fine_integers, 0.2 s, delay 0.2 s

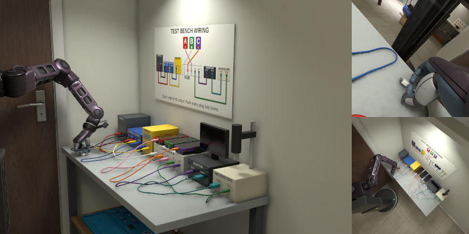R 217 -420 4, -7 -4 -100, -52 86 0, 0, tips 15 31 86, 16 47 86, 5 36 59, -8 34 53, -17 33 48. Base. Camera -1605 -379 523, 95 -25 -19, -25 -97 0
21733,-42029,413,8232,-29519,387,0,1520,3135,8617,1631,4677,8563,510,3640,5944,-838,3407,5346,-1750,3320,4820,0,0,0

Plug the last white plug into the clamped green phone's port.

21794,-41744,760,8238,-29514,380,248,1474,2887,8803,1621,4689,8792,513,3627,6063,-836,3398,5354,-1777,3315,4815,-14,-10,-2
